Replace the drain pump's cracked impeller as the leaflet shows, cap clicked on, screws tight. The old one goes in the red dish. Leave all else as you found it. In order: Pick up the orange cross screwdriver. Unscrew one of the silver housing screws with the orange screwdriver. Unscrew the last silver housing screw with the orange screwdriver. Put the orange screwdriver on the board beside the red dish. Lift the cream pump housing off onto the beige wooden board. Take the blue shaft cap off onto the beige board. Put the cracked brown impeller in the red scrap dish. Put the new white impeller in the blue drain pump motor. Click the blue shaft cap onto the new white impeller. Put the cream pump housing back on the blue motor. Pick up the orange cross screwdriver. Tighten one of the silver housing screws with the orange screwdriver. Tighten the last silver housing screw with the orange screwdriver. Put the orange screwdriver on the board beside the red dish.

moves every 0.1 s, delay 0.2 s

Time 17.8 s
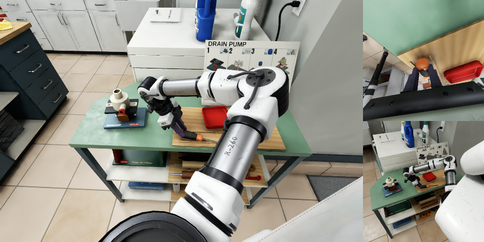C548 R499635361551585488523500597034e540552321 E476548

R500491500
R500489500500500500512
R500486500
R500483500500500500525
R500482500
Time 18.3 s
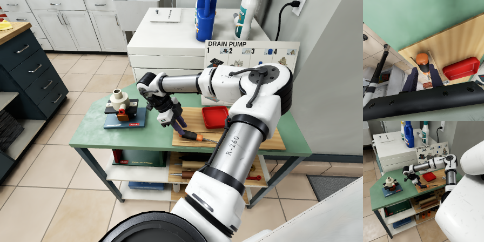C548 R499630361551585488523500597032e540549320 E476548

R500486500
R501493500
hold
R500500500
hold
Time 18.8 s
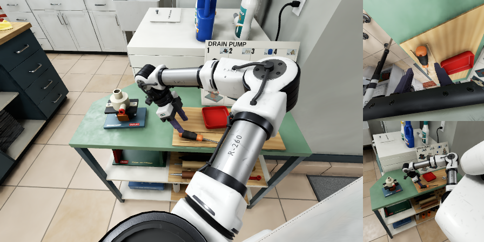C548 R500624361551585488523499597054e541546319 E476548

R500504500
R501511501499501500500
R501517501499501500497
R501519501
R500519501
R500518500
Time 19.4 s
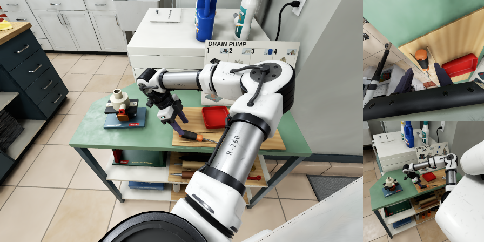C548 R500630362551585487524501597054e540549320 E476548

R500513500
R500506500500500500500
hold
hold
R500500500500500500460
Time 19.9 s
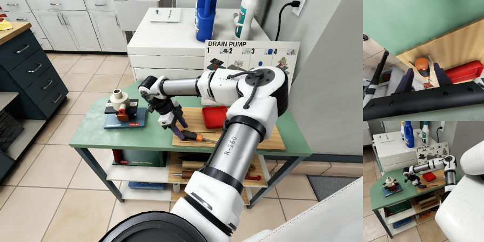C548 R500635362551585487524500597051e540552322 E476548

R500500500500500500460
R500500500500500500463
hold
hold
hold
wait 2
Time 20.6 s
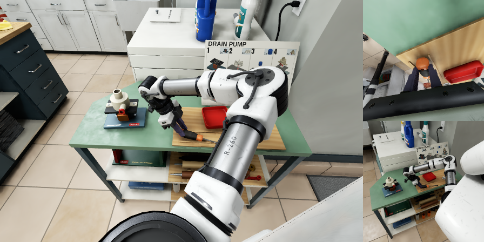C548 R500635362551585487524500597025e540552322 E476548

R500500500500500500510
R500500500500500500504
R500498500
R500495500
R500492500
R500491500
R500489500500500500512
R500486500
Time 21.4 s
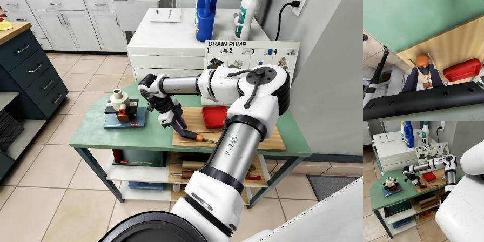C548 R500632362551585487524500597029e540550321 E476548

R500483500500500500525
R500482500
R500486500
R500492500
R500498500
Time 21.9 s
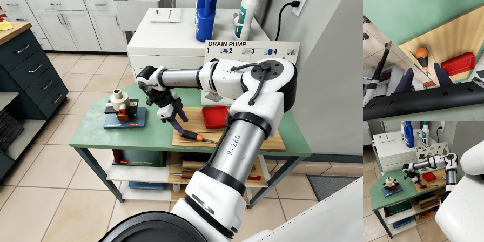C548 R500624362551585487524500597054e540546319 E476548

hold
hold
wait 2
R501508500500501500500
R501516501500502500500
R501520501500502500500
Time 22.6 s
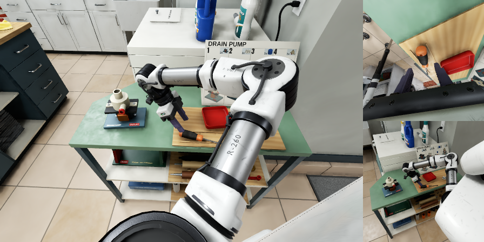C548 R500625362551585487525500597054e540546319 E476548

R500519501500502500500
R500518500
R500516500
R500510500
hold
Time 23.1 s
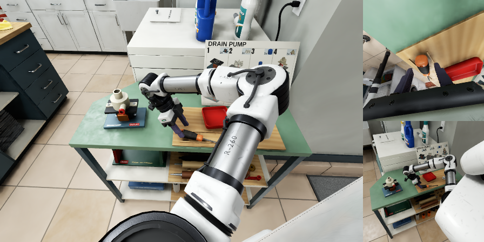C548 R500635362551585485527500596054e540552322 E476548

hold
R500499500500500500460
R500500500500500500460
R500500500500500500460
hold
R500500500500500500460
R500500500500500500468
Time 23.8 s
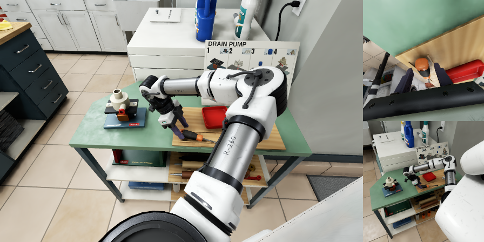C548 R500635362551585485527500596040e539552322 E476548

hold
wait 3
R500501500500500500510
R500501500500500500504
R500499500
R500495500
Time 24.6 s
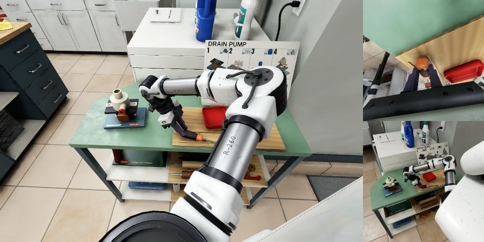C548 R500635362551585486527500596026e539552322 E476548

R500491500
R500490500
R500489500500500501512
R500486500
R500483500500500500525
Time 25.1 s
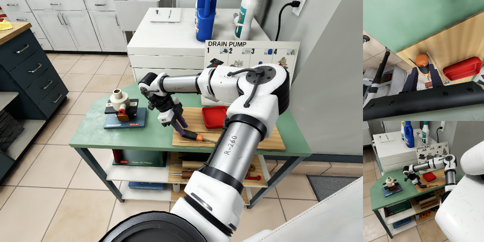C548 R500631362551585485527500596029e540550321 E476548

R500482500
R500486500
hold
R500498500
hold
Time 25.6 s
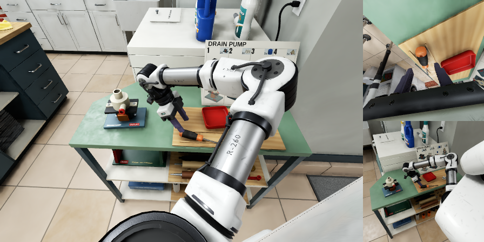C548 R500624362551585486527500596054e540546319 E476548

hold
R504506499
R507513498500501500500
R511519497
R511521497500501500500
R508521497500501500500
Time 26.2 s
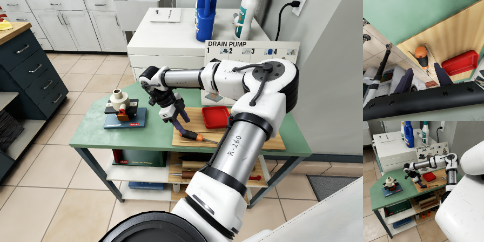C548 R503629362551585485528500596054e542548319 E476548

R504519498
R501516499
R500514500
R500508501
hold
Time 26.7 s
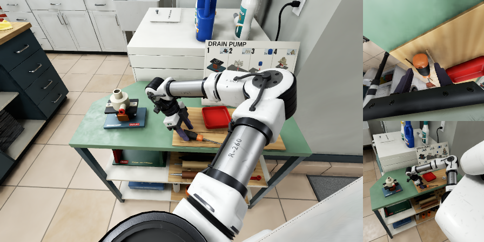C548 R505638361551585484529500596054e543552320 E476548

hold
R500500499500500500460
R500500499500500500460
R500500500500500500460
hold
R500500500500500500460
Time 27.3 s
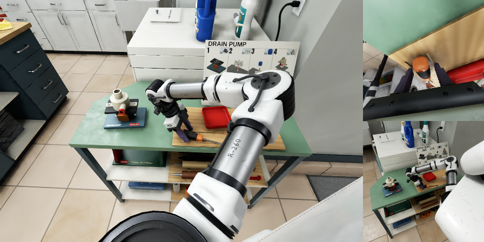C548 R505639361551585485529500596043e543553320 E476548

R500500500500500500468
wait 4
R501491504502500505507
R502480509504500512500
R506469513506499519500e532492470
R509463514507499523500
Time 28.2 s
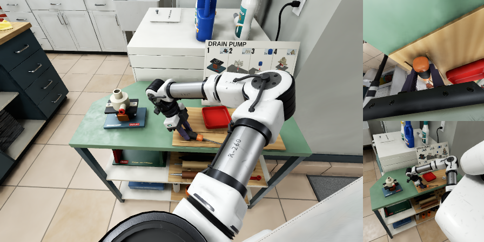C548 R505636362547587486529500596032e546551316 E476548

R512462512508499526500
R514462508508499526500
R518466502508499527500
R521468498507499527500
R525472495507499527500
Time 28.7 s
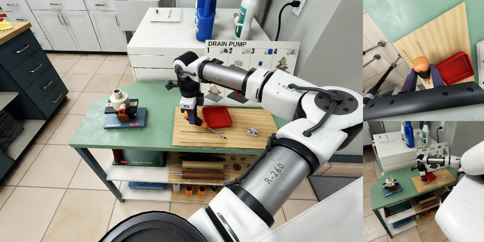C548 R510618367506600498526500596032e566551294 E476548

R527475493507499526500
R530478492508500526500
R531481491508499527500
R534485490507499527500
R535489490507499527500
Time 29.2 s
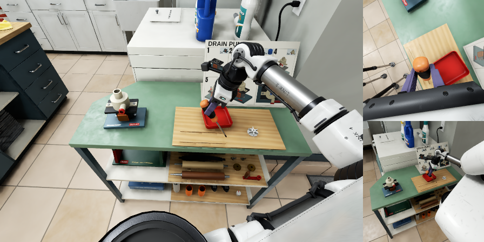C548 R524604364459591511525500597032e578568271 E476548

R534493491507499525500
R532497491506499523500
R529500492505499521500
R526503493505499518500
R522505495504499516500
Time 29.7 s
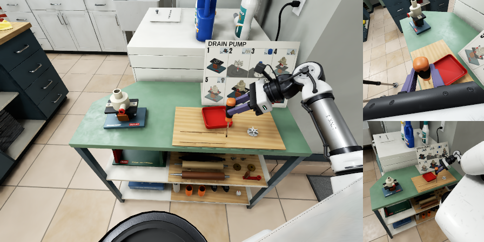C548 R541600359423562518523500597032e579589260 E476548

R520506496503499513500
R517506496502499508500
R516505496
R518506495500500499500
R520508495499500497500
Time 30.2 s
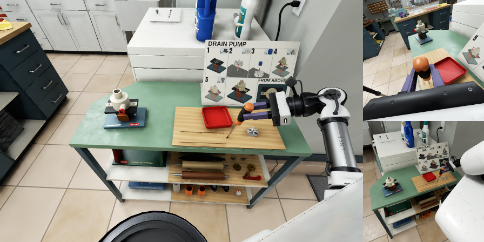C548 R552603357411541520521499598032e577597260 E476548

R520509496498500494500
R519510496497500491500
R519511496497500488500
R520513495497501486500
R520515495496500484500e504481496
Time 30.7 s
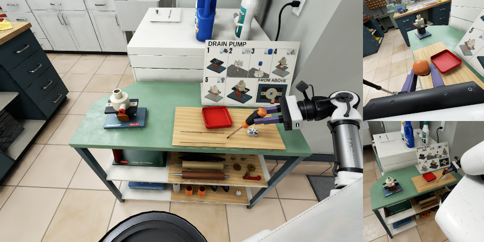C548 R562607355415549519521500598032e578593261 E476548

R518515496496500484500
R513512497497500487500
R509509498498500491500
R504506499499500495500
R501502500
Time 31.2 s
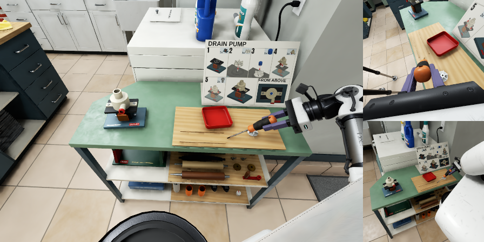C548 R571613353429568516522500598032e580587259 E476548

hold
hold
R500491501500500499490
R497482502499501499500
R485474505498506498500
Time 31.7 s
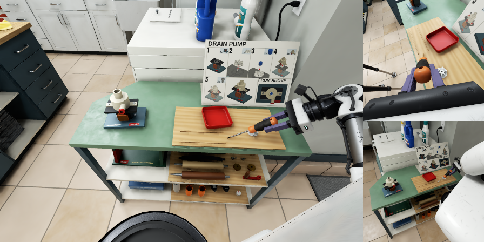C548 R572613353431571516522500598032e580586259 E476548

R470473509497511496500
R458475513495515495500
R451479516495518494500
R449482517494519494500
R449483517494520494500
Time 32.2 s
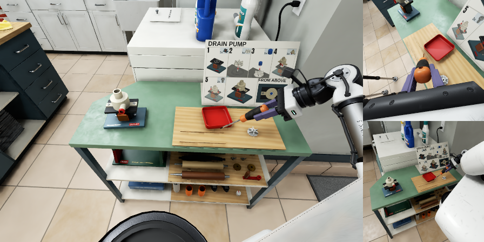C548 R556601358441577524541503591031e581578255 E476548

R449483517494520494500
R449483516494520493500
R449483515494519494500
R449483515494519494500
R449483516494520495500
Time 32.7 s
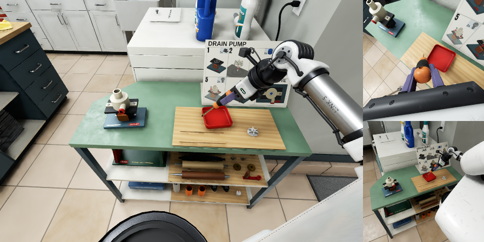C548 R529592366462586533571504570031e579559261 E476548

R449482515493520495500
R449482514492519496500e476467544
R449482514492519497500e476488553
R449483514492519497500e474501558
R448483513492519497500e468504560
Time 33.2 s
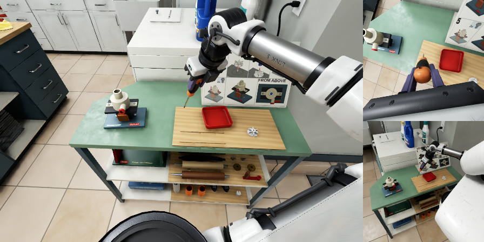C548 R503583373481593532591504542031e568540282 E476548

R448483513492520498500e461504560
R448483513491520498500e455494553
R448483513491519499500e449491548
R447482513491519499500e445491543
R447483513491519499500e441490538
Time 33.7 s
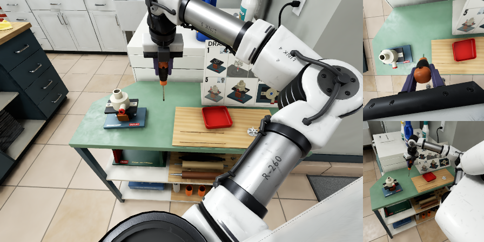C548 R476574380495597522600504507031e547539310 E476548

R448483513492519499500e439487531
R451488511493518499500
R456496510493516499500
R471508507495511499500
R488516503
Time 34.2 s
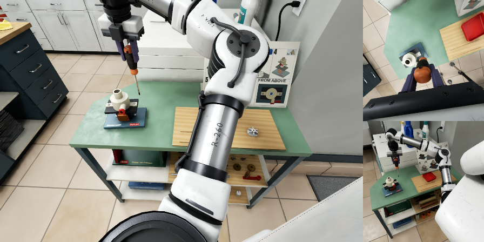C548 R450567386501600508596501474031e517534326 E476548

R499513501
hold
hold
hold
R499508501500500500507
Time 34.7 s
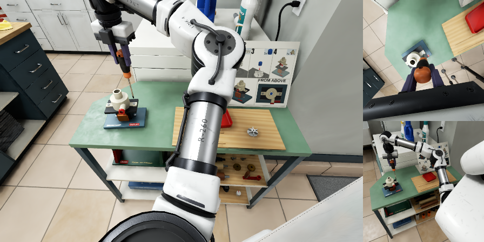C548 R446572387502600506595500470031e514536328 E476548

R498516503
R497518503
R497515501
R498511499
R500510499
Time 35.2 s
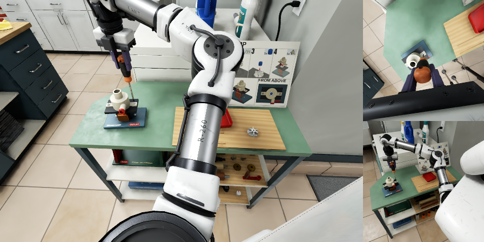C548 R445578387502600506595500470032e514539329 E476548

R500506500497500502500
R500506501493500503500
hold
R499506500497500501507
hold
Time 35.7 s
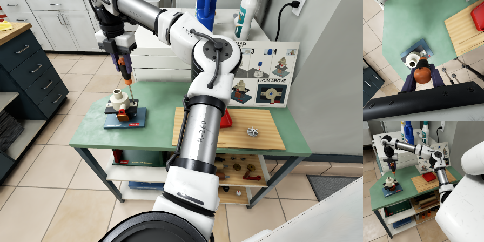C548 R445580388500600501595500469032e514541330 E476548

hold
hold
hold
R500506500499500501490
hold
hold
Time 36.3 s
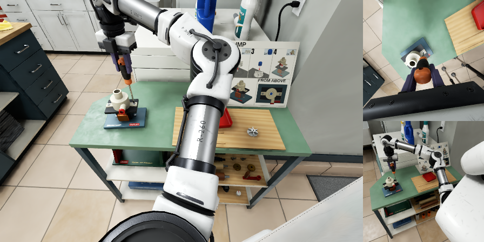C548 R445580388500600501595501469032e514541330 E476548

hold
hold
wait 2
R500505501499477500500
R500504502500455500500
R501504502500444500500
